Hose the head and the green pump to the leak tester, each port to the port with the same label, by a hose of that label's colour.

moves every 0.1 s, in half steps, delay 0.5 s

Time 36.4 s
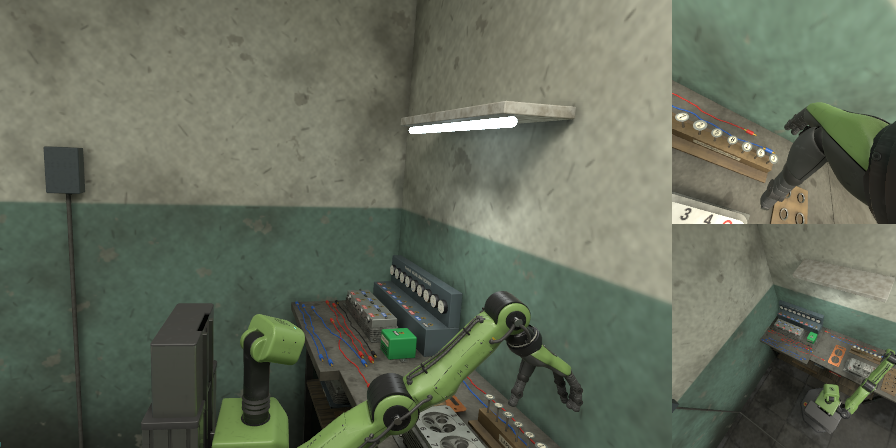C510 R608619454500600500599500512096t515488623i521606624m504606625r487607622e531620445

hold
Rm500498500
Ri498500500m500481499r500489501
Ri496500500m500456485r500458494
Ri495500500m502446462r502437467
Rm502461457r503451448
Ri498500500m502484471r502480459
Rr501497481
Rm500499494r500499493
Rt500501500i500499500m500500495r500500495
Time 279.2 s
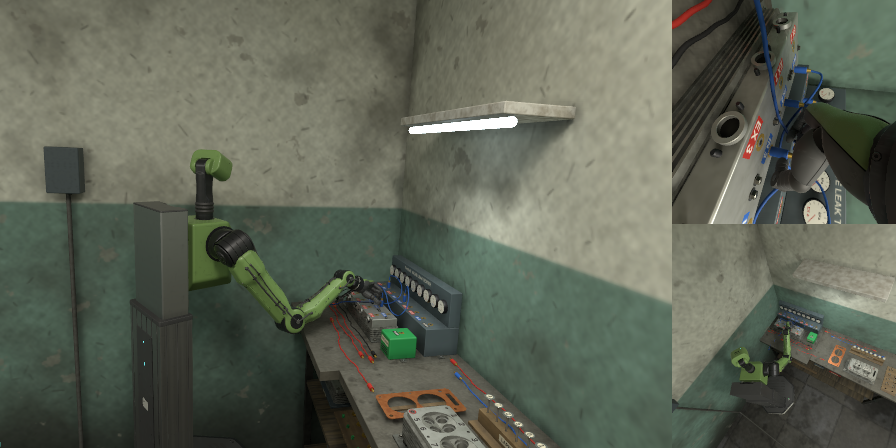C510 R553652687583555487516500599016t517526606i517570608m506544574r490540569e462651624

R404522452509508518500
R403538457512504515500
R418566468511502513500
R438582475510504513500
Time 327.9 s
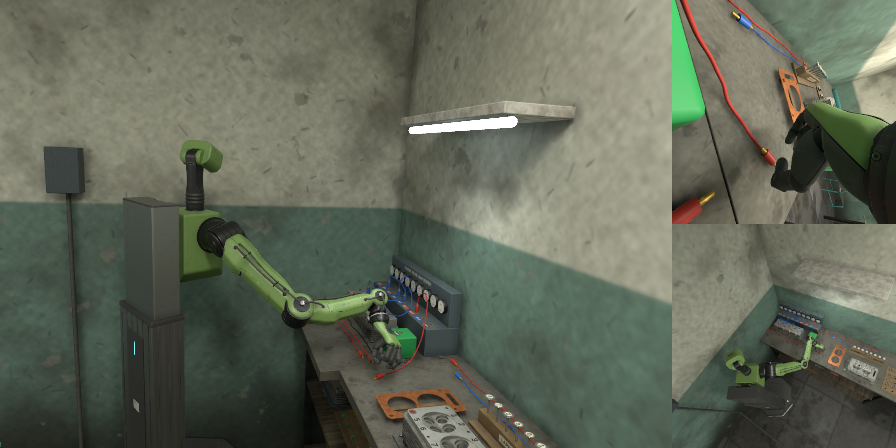C510 R542668574467588466569498428014t517526606i517567607m506543574r490541566e473624577

R500508500
hold
R501502502500500500500
hold
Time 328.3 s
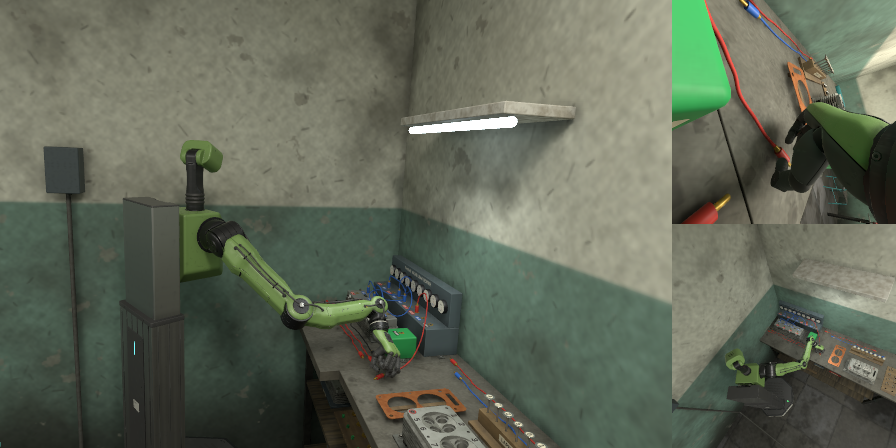C510 R542676574466589468568500427014t517526606i517567607m506543574r490541566e472626579

hold
hold
hold
hold
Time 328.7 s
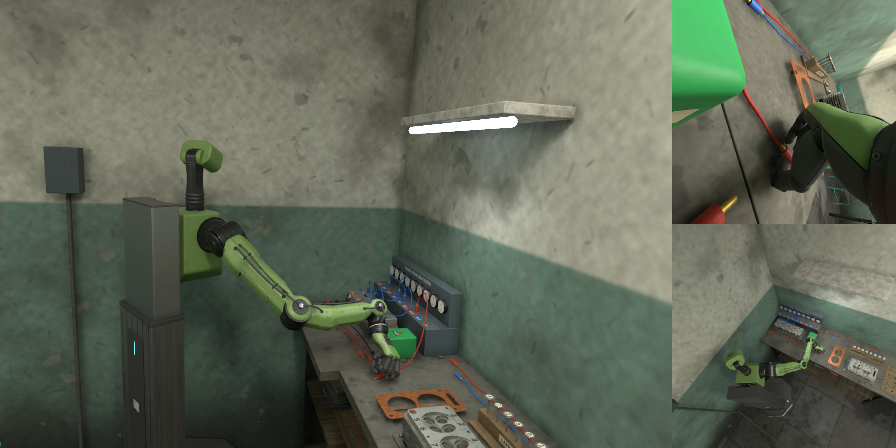C510 R542677574467589469568500427014t517526606i517567607m506543574r490541566e472627579

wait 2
Rt500505500i500495500
hold
Ri500495500
Rt500502500i500495500
Ri500495500
Rt500502500i500495500
Rt500503500i500495500
Rt501502498i501497498
Rt501511494i502489493m500500498r500500497
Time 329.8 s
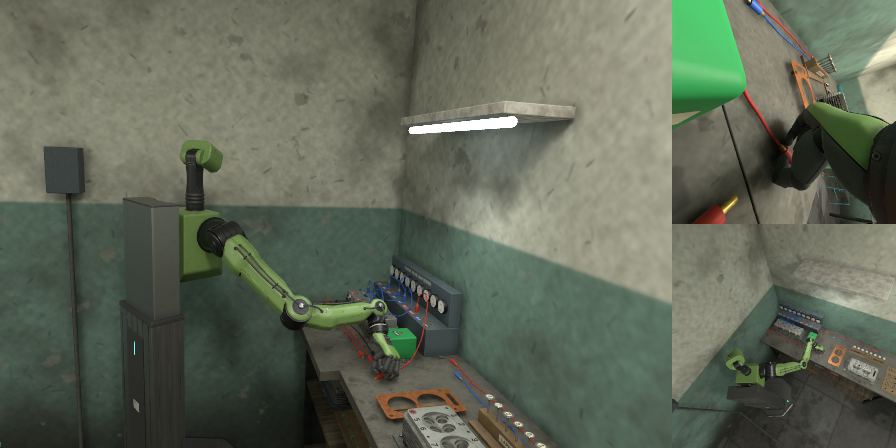C510 R542677574467589469568500427007t517531606i518562608m506543574r490541566e472627579

R498500501t502519488i504483487m500500497
Rt502520488i504482487m500500497r500500497
Rt501515492i503485491m500500497r500500497
Rt501511494i502489494m500500497r500500497
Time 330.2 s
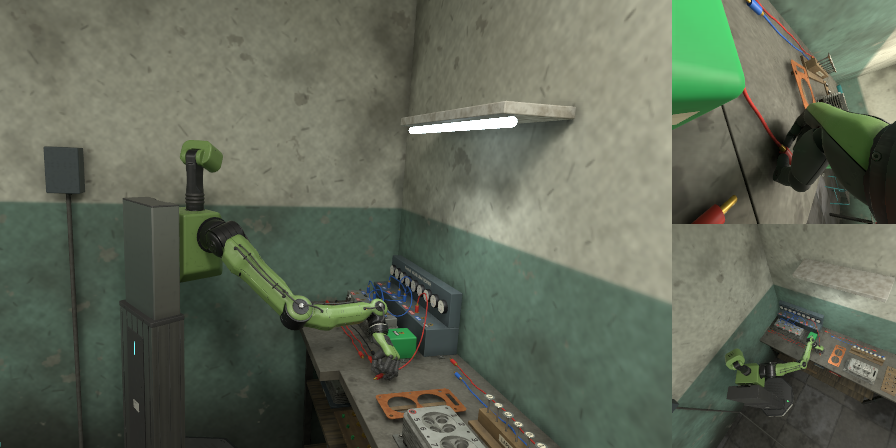C510 R542677574467589469568500427003t517532607i518558608m506543574r490541566e472627579

Rt501510495m500500497r500500497
Rm500500497r500500497
hold
Rm500500497r500501497
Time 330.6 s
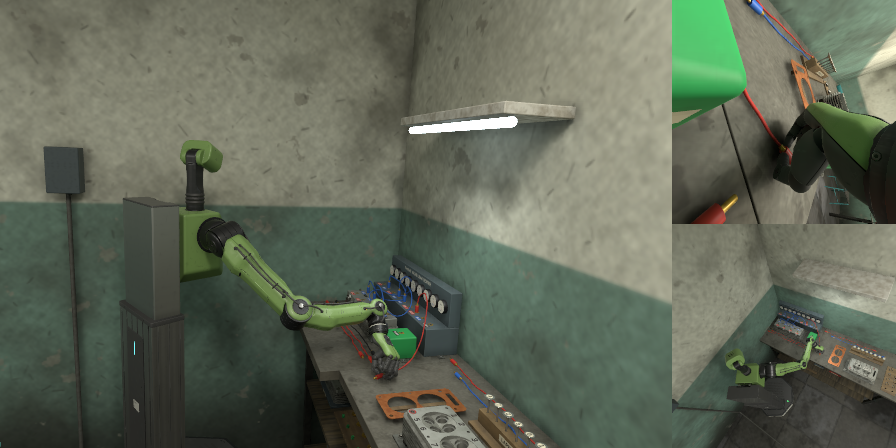C510 R542677574467589468568500427002t518534606i519558608m507543571r490541563e472627579

hold
R500494500
R500488500m500501498r500501499
R502470499496498495500
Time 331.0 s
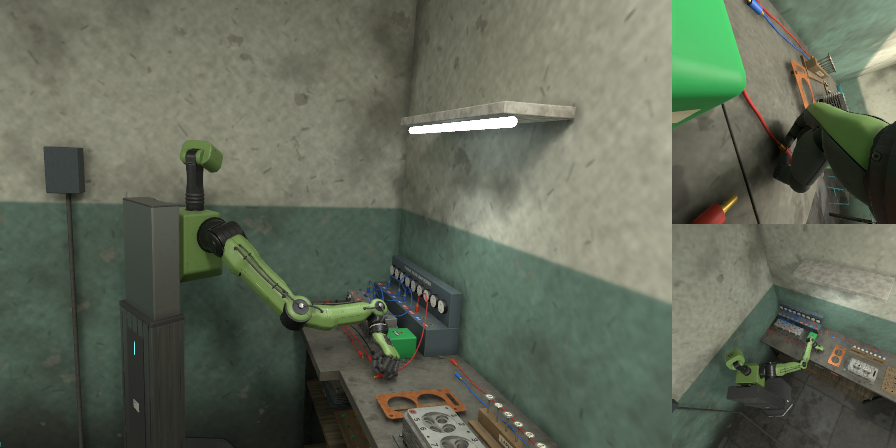C510 R542677574467589468568500427001t518534606i518557608m507543567r490541559e472627579

R505448496493496488500
R509420494490494474500
R507394497488494459500
R504388505490494448500
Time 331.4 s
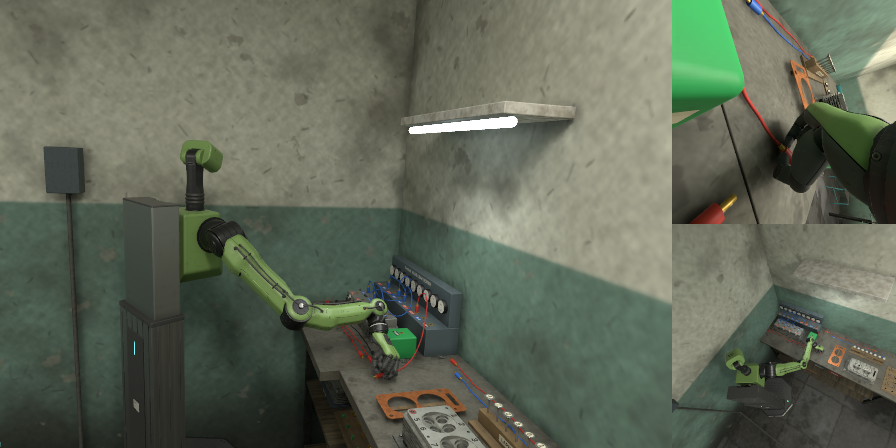C510 R542676574467589468568499427002t518534606i518557608m507544564r490542556e472626579

R500402515496494446500t501512493i503487492m500501500r500501500
R497424525504496449500t501515491i503485490
R495440532509496453500t501517489i504483488
R493456537515494457500t501517490
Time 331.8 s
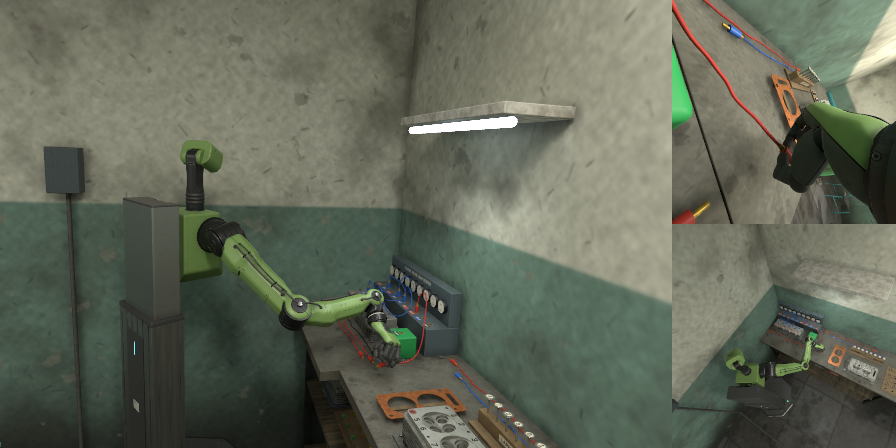C510 R544661573484591461569483430002t518534606i518557608m507544563r490543556e471623570

R493466542519494460500t501512494i503487492m500500499r499500499
R490472545523494465500t500509496i502490494
R488476550526492468500
R485484555528490472500
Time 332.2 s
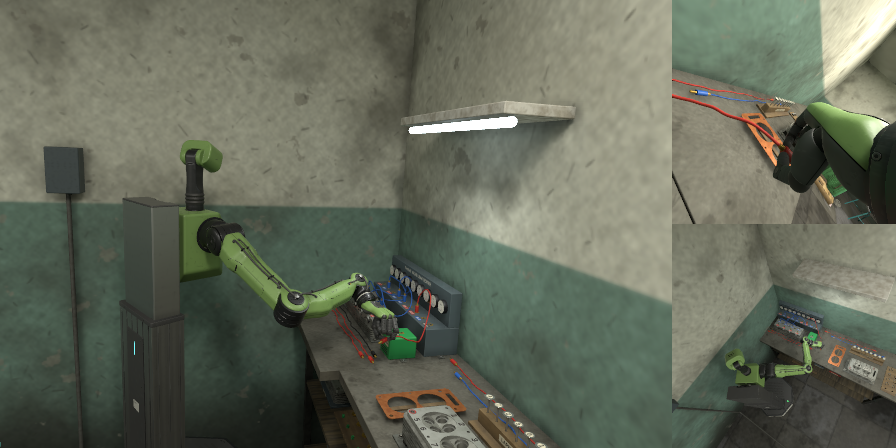C510 R545644577519591462561459432002t518534606i519557608m507545563r490543556e469615559

R485488560531486475500
R483492567534484478500
R480496575536482483500
R477498589542478488500
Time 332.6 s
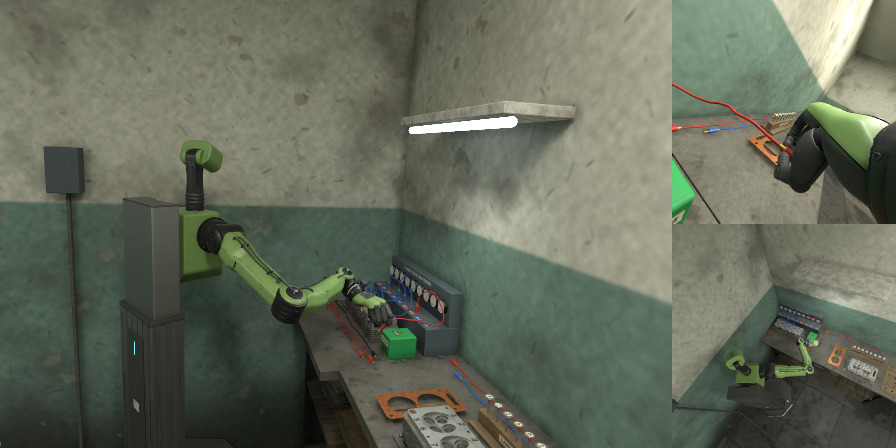C510 R544638587544587477553455428002t518534606i518557608m507545562r489543555e468611554

R475500606546472491500
R476500619549468494500
R480498624548466496500t501510494i503488492m500500501r500500501
R487498625543464496500t501513493i503486491
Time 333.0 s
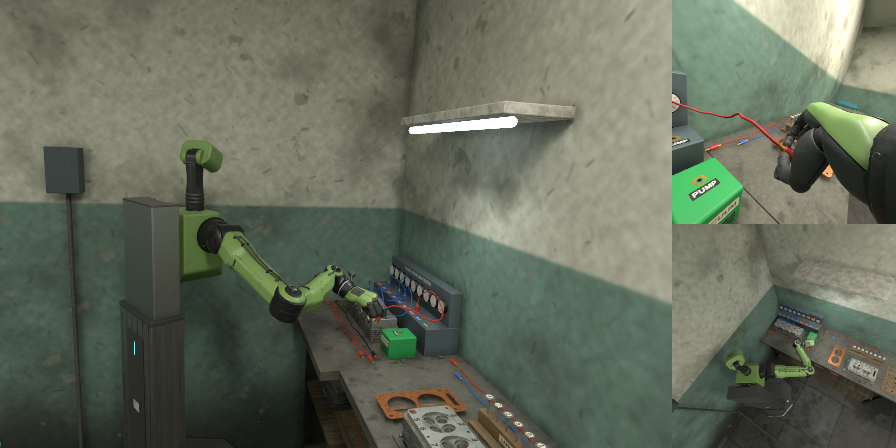C510 R541636601558581502554464424002t517534606i518557608m507545562r489543555e467611553

R499498627539464495500t502515491i504484488
R512500629533466496500t502518490i504482487
R521506629526468496500t503520488i505480485
R527512629520470496500t503522486i505478483
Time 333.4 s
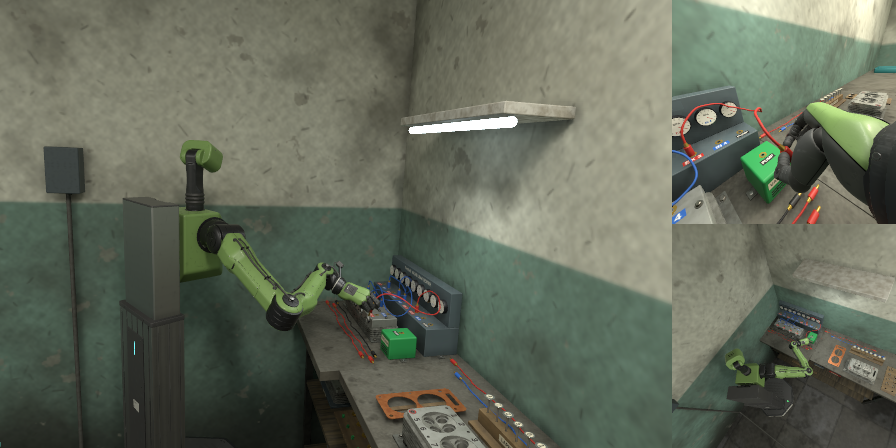C510 R536635625558571540568485428002t517534606i518557608m507545562r489543555e464620557

R527520629516472496500
R524530626509474496500
R516544623505474496500
R509550600503480497500
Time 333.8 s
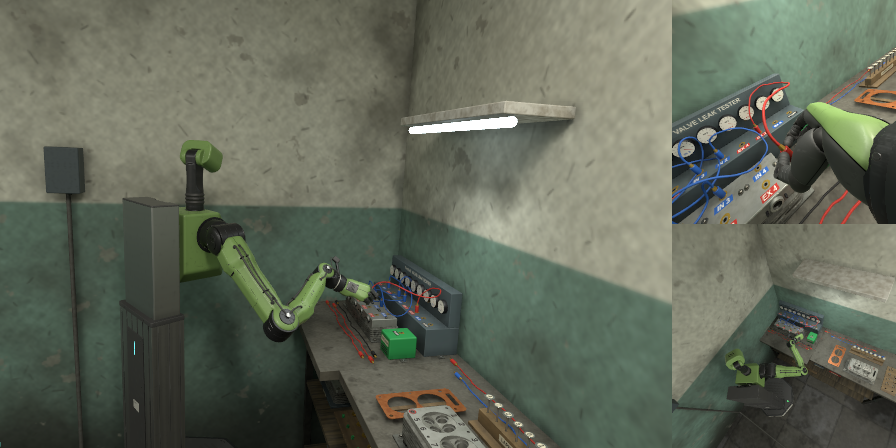C510 R538634652547556568583499444001t518535606i519557607m507545563r489543556e460636574

R503550561501486497500
R501538525
R500522506500498500500
R499508503
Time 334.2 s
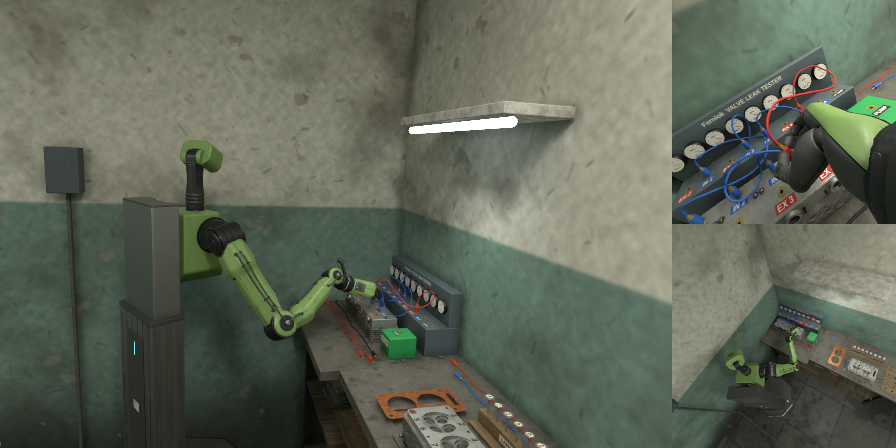C510 R542639679534549580592500461001t518535605i519557607m507545563r489543556e457645599

hold
hold
hold
hold
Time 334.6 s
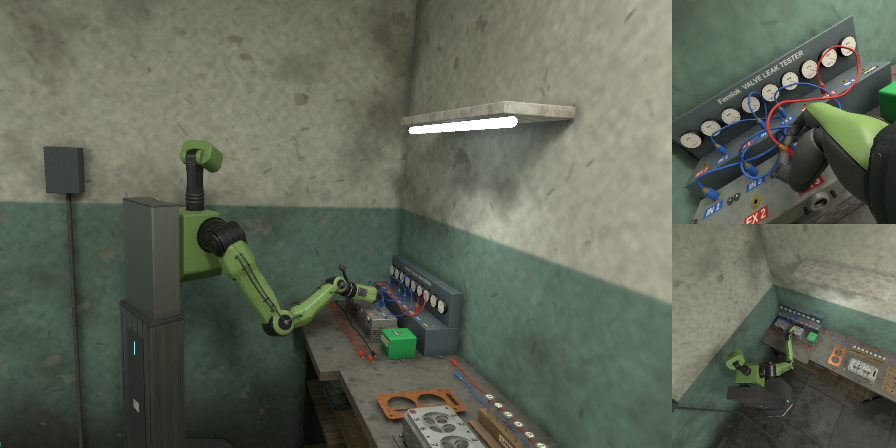C510 R542647687529548583594500467001t518535605i519557608m507545563r489543556e454647606

hold
R500500500
hold
hold
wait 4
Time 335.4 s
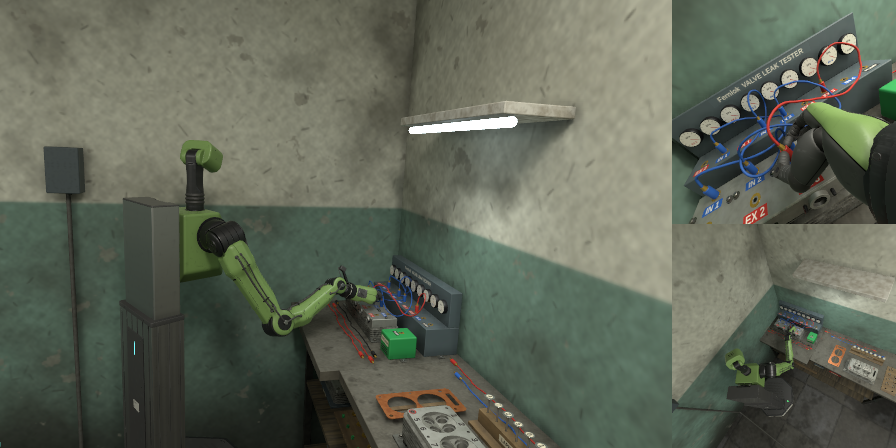C510 R542647687529548583594500467001t518535605i519557608m507545563r489543556e454647606

hold
R499502498507498497500
R496506495515498494500
R495508493520496492500
R497506493520496492500
R498506494521496494500
R498506494519496495500
R499506496514496497500
R499506498
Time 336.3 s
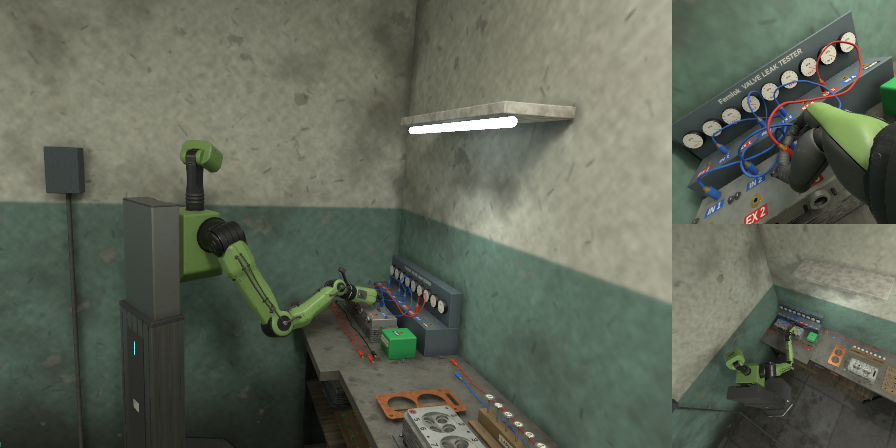C510 R542648687529542586595500468001t518535605i519557608m507545563r489543556e453648603

R500506500500500500500t502521487i505478482
R500506500
R500504500
hold
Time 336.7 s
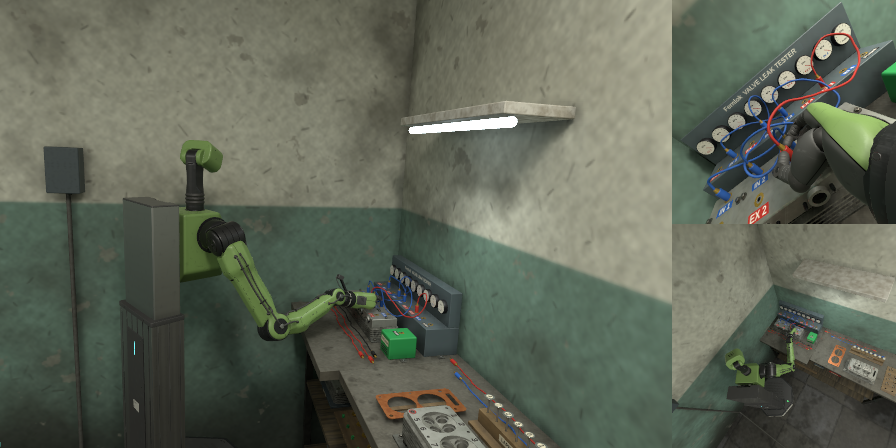C510 R541648686528528592596500470001t518535605i519557608m507545563r489543556e451649599

R500502500
hold
hold
hold
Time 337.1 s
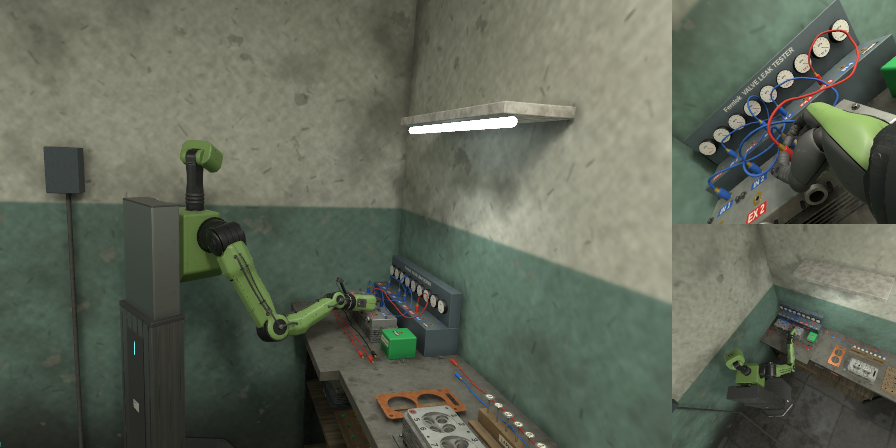C510 R541650686528527592596500471001t518535605i519557607m507545563r489543556e451649599

hold
hold
hold
hold
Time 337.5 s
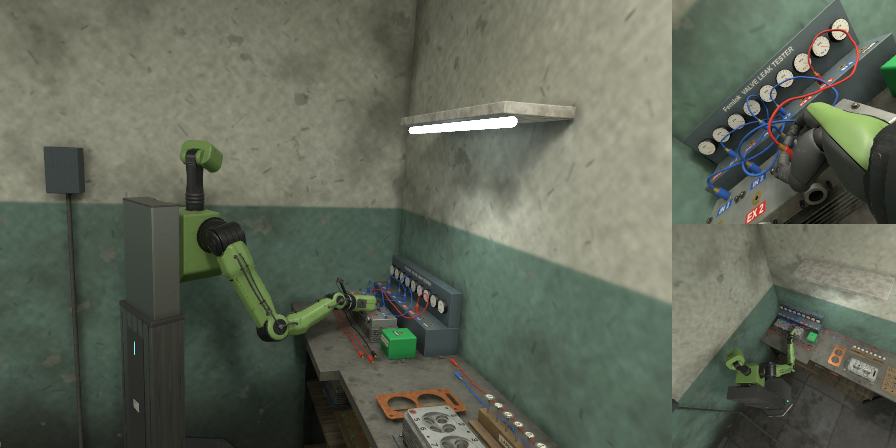C510 R541650686528527592596500471001t518535605i519557607m507545563r489543556e451649599

hold
R497502499498500501500
R497502499495502504500
R497504499494504507500
R497506499492504507500
R497506497488504509500
R497508497485504510500
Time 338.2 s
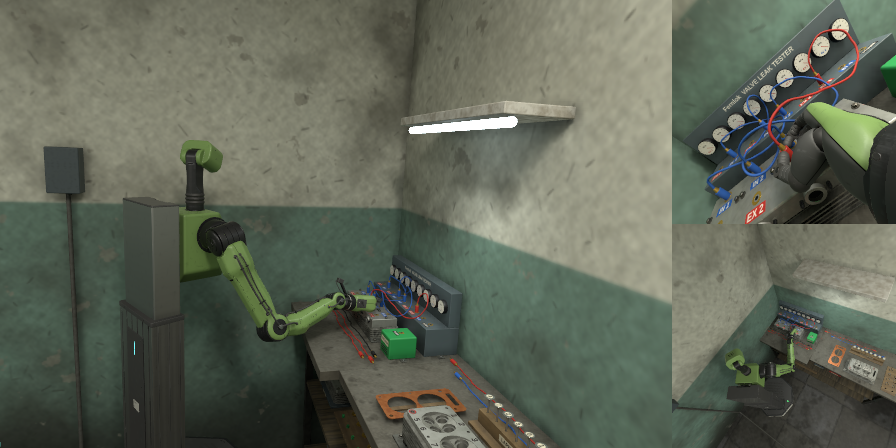C510 R541650686528527592596500471001t518535605i519557608m507545563r489543556e451649599

R497508497483506511500
R497510497483504511500
R498512494488504507500
Ri505477481
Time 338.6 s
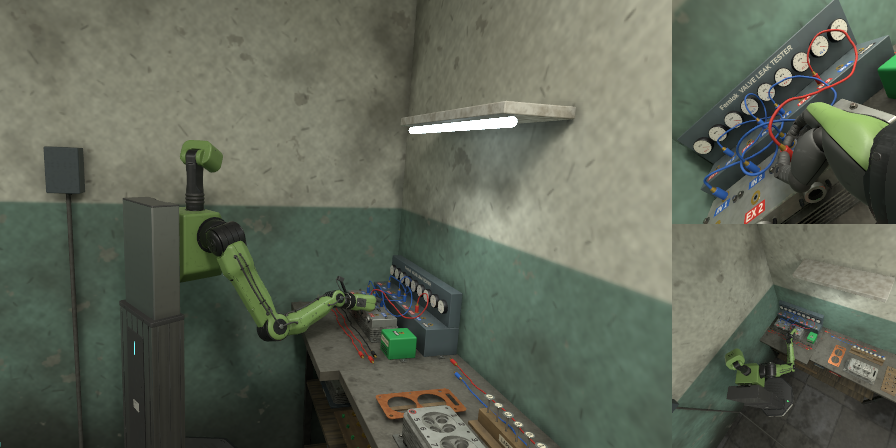C510 R541650686529532590595502469001t518535605i519557608m507545563r489543556e451649600

R498514494
R497514499497500503500
hold
R499508496
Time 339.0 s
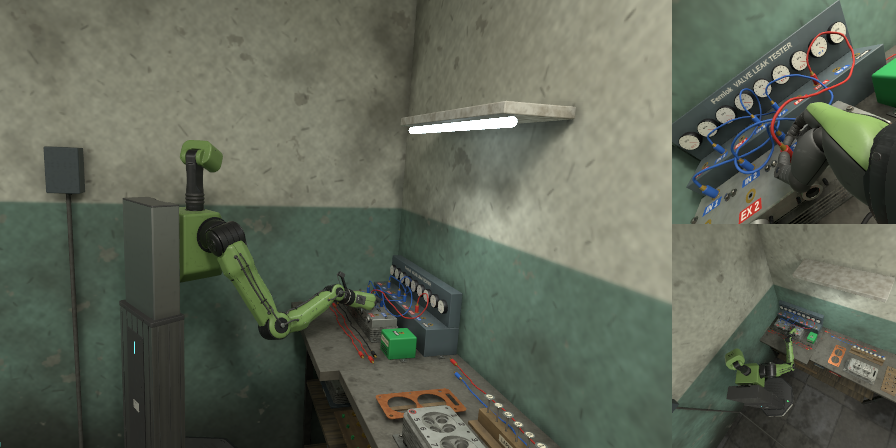C510 R541651686529543585594505465001t517535605i519557608m507545563r489543556e452648603

hold
hold
hold
R499504496t501511495i502487491
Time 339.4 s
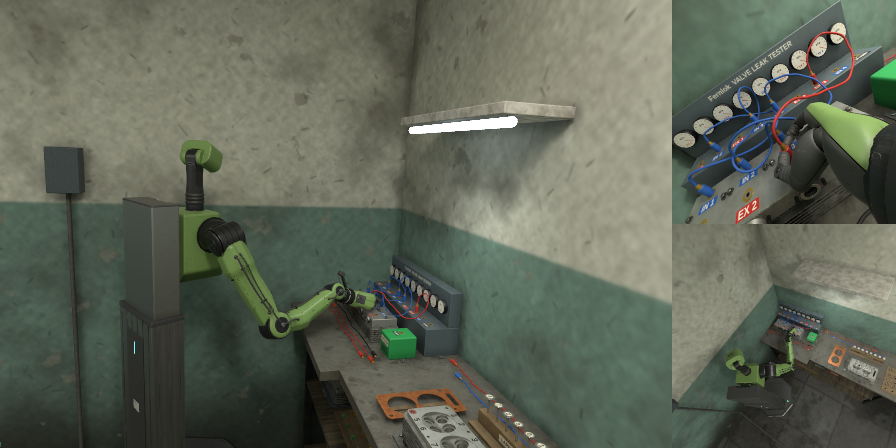C510 R541652686529545585594505465001t517535605i519557608m507545563r489543556e452648603

R499500496t499500500i500499500
R497496493500500500500t500498500i500501500
R495492487t500497500i499502500
R493484477499502498500t500496500i499503499
R490470470499502496500t499493500i498509499m500499503r500499502
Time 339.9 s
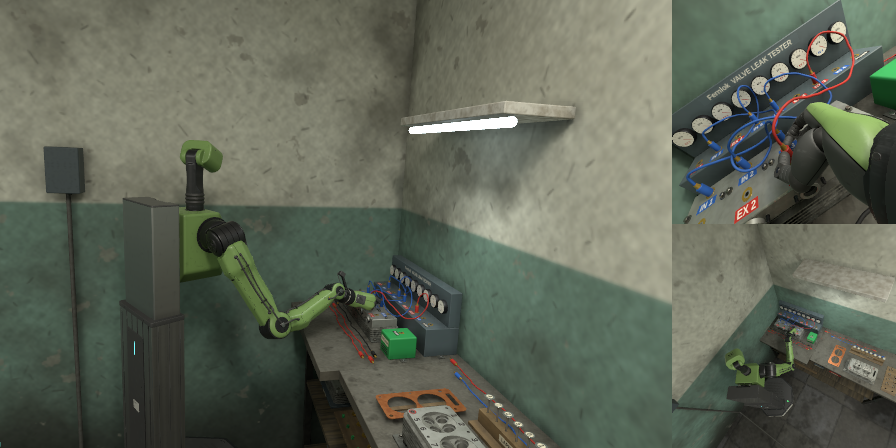C510 R541652685529545584594505465001t518535605i519557608m507545563r489543556e452648603

R488456464495502493500t500495500m500499507r500499505
R487446462486498486500i499505500m500498507r501499505
R485440463469490476500m500500506r501499505
R480444465455484468500t500500501m500500504r500499504
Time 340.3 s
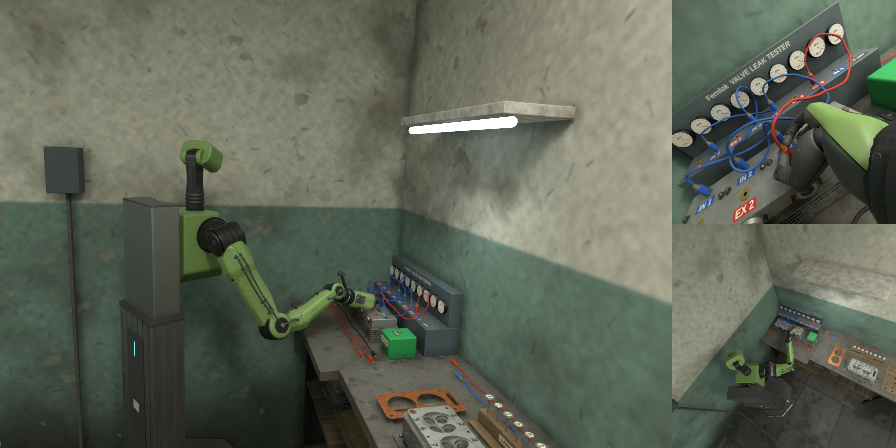C510 R540651683530545584593505464005t518532606i519560608m507545563r489543556e452648600

R479454474447480465500m500500503r500498504
R480466482445478464500r500499503
R483474490443478464500
R485480495444478466500
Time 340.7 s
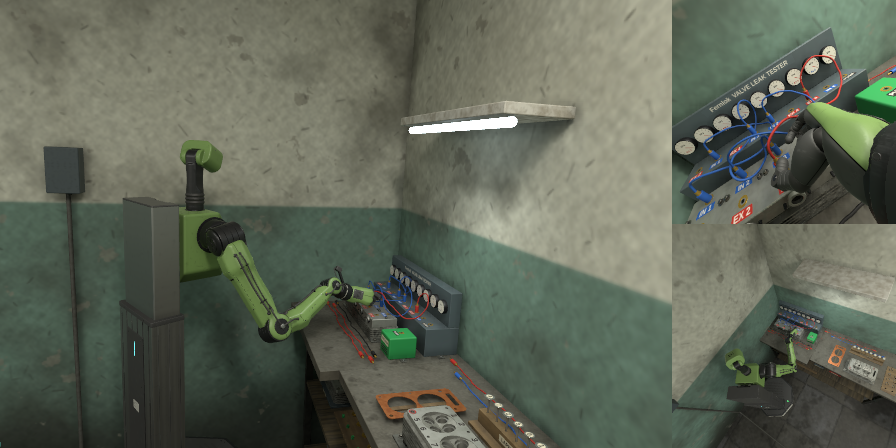C510 R538642676533549581593496465014t517527606i517568608m507543570r490542561e454646591

R486482501446476466500
R484484508447476465500
R485484521447474463500
R485488534447472463500
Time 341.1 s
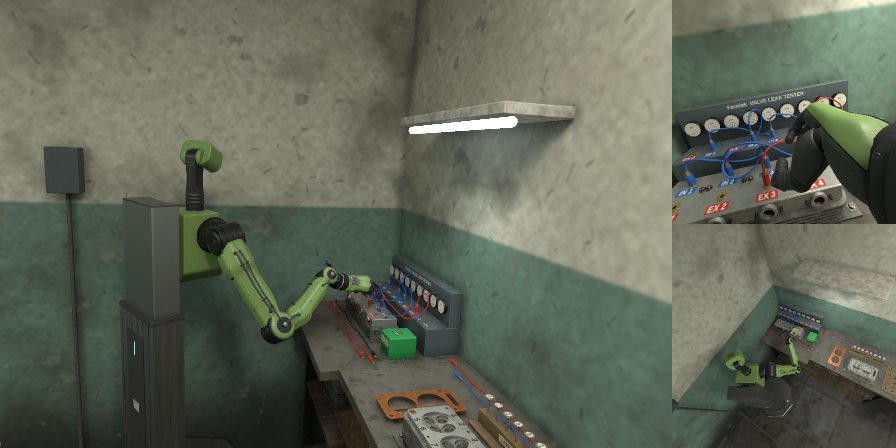C510 R534634670537567564592463486014t517526607i517568608m507543574r490540566e457643585

R484488552449472462500
R483492565449470464500
R483498571449470464500
R485506571447470465500
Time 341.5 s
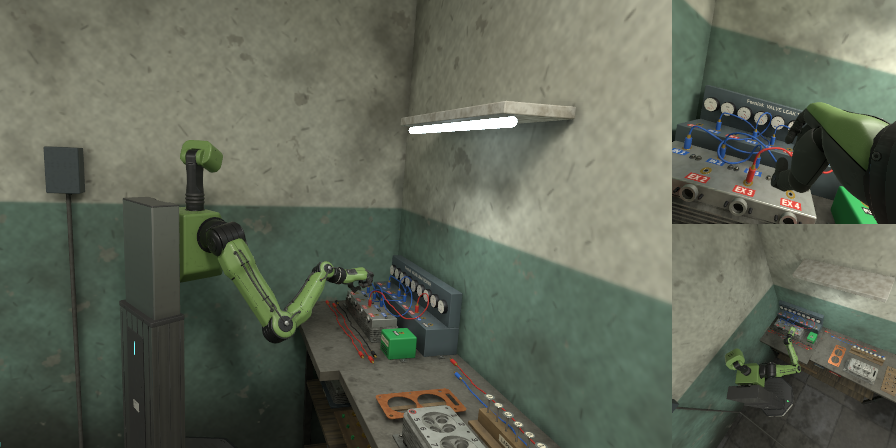C510 R531630669546578542579442519014t517527607i517568608m507543574r490540566e457643588

R490518558444472468500
R497530540441476472500
R505544519438478475500
R513554501437480477500
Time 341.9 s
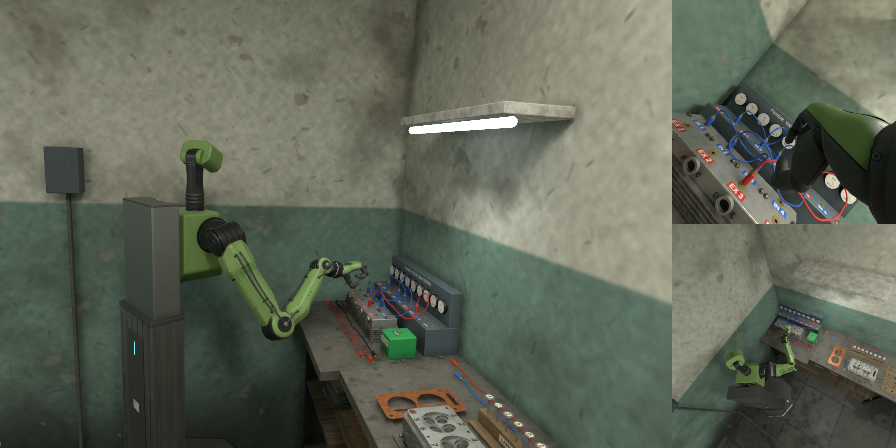C510 R529628680560576525556438555014t517527607i517568608m507543574r490540566e453648604

R529568486436482480500
R541576478441484482500
R544564476459490488500
R538542481478496494500
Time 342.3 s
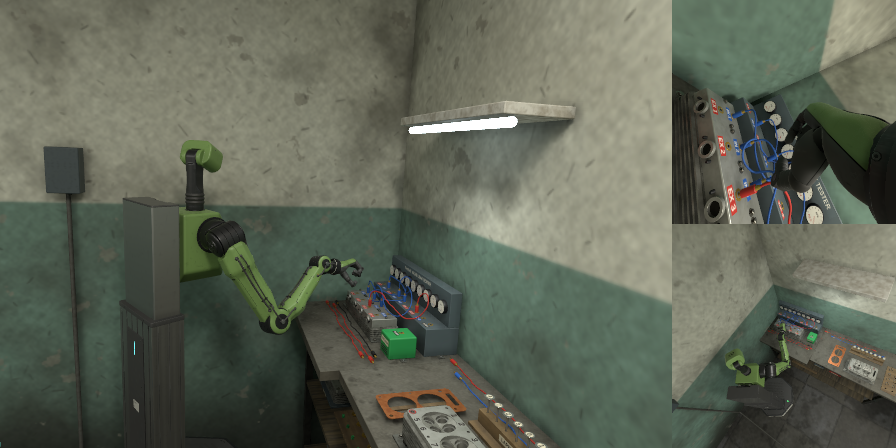C510 R528632689573568508531457585014t517527607i517568608m507543574r490540566e449649617

R522520491490500497500
R508508499497500499500
hold
R500500500
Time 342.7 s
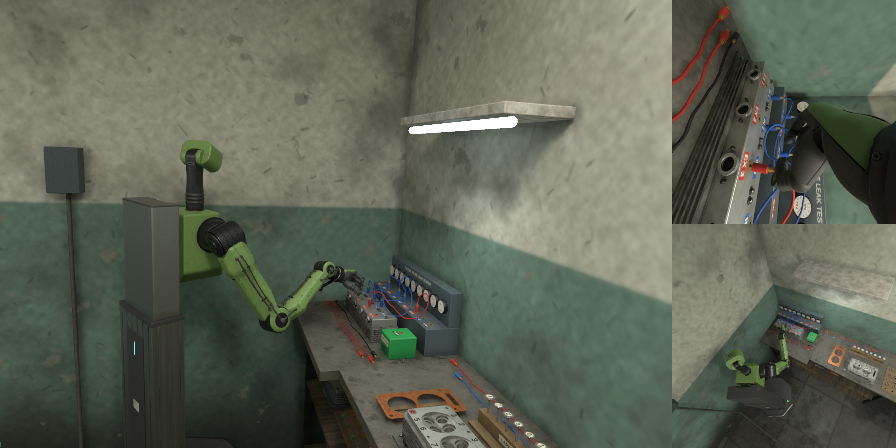C510 R535646686581558490516494598014t517527607i517568608m507543574r490540566e450648617

hold
hold
R508502499
R516504496499502498500
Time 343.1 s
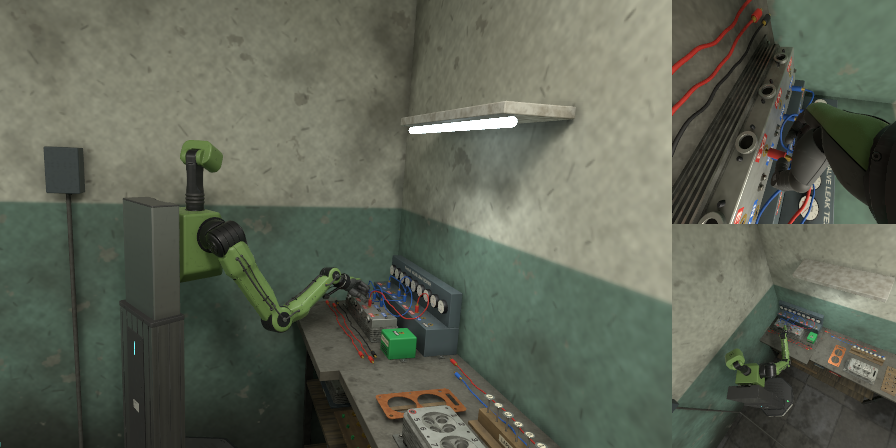C510 R539650684582555487515500599014t517527607i517568608m507543574r490540566e452647617

R517504495
R512502497
R506500500
hold
hold
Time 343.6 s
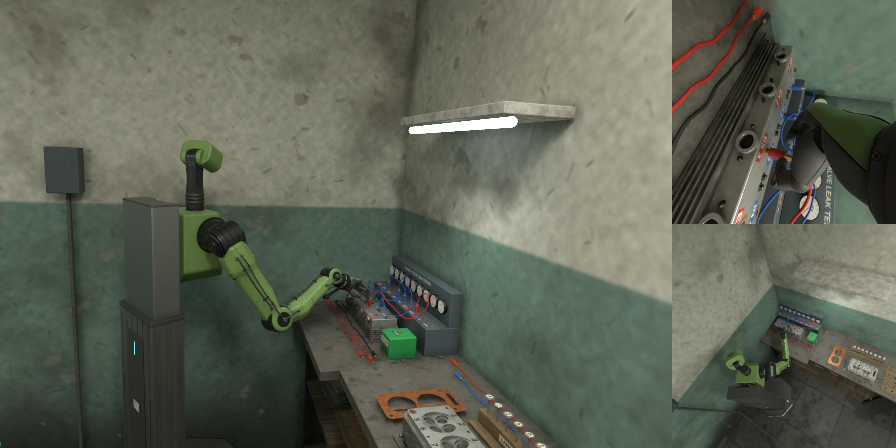C510 R541650683583555487516500599014t517527607i517568608m507543574r490540566e452647616

Rt500504500i500496500
Rt500505500i500495500
Ri500495500
Ri500495500
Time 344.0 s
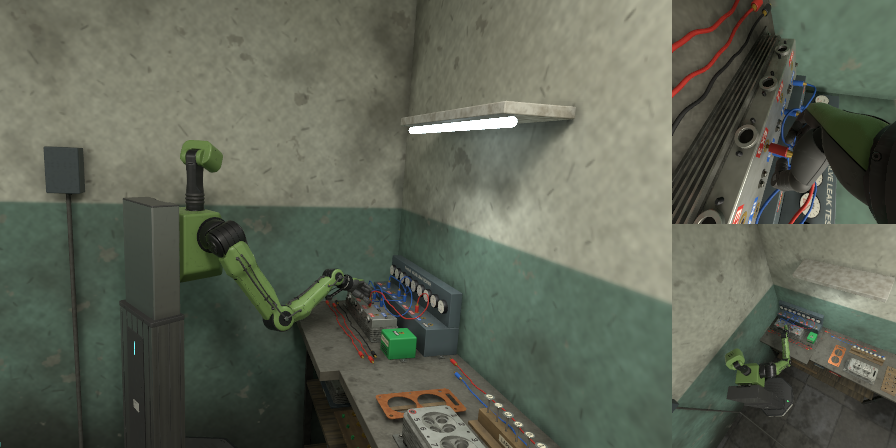C510 R543650683583555486517500599014t517527607i517568608m507543574r490540566e453647617

Ri501495500
Rt500502500i501495500
Rt500503500i500495500
Rt500499499i500499499
Rt501510494i502490493m500500499r500500499
